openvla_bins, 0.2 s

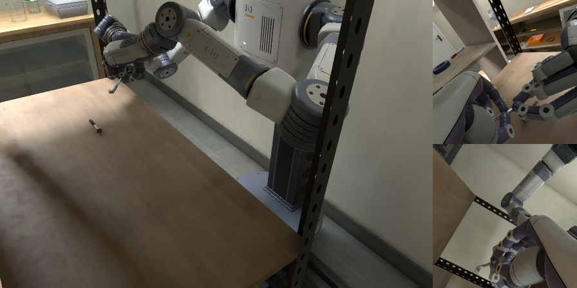R -221 -181 820, -11 67 -74, 99 6 -10, 2, tips 16 36 124, 24 53 125, 6 54 124, -10 40 62, -21 39 56. L -229 -152 801, -28 64 71, 96 24 16, 0, tips 18 -39 106, 19 -52 108, 6 -45 63, -10 -42 56, -22 -42 51. Camera 1279, 1 -83 -56

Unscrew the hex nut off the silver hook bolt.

128 128 128 135 77 184 0 128 129 127 128 128 128 128 128 128 128 128 127 128 128 127 129 128 128 125 148 106 1 128 128 128 128 128 128 128 128 128 128 128 128 128 128 128
